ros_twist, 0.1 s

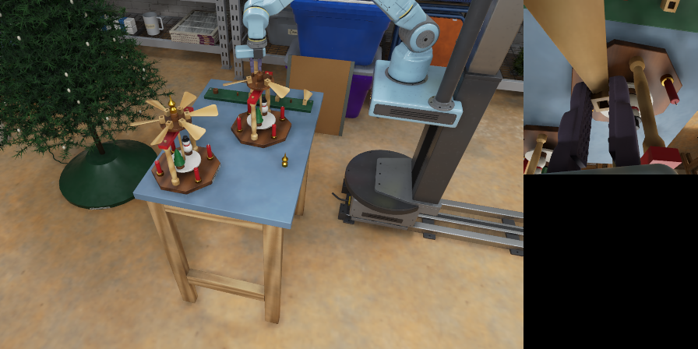R 608 261 920, -1 2 -100, -93 -37 0, 14. Base. Camera 261 1422 1580, 20 -68 -71, -96 -27 -2

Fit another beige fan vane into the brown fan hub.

twist: {linear: {x: 0.043, y: 0.094, z: 0.231}, angular: {x: -0.04, y: -0.02, z: 0.84}}
gripper: {position: 0.000}
cmd_vel: {linear: {x: 0.000, y: 0.000}, angular: {z: 0.00}}
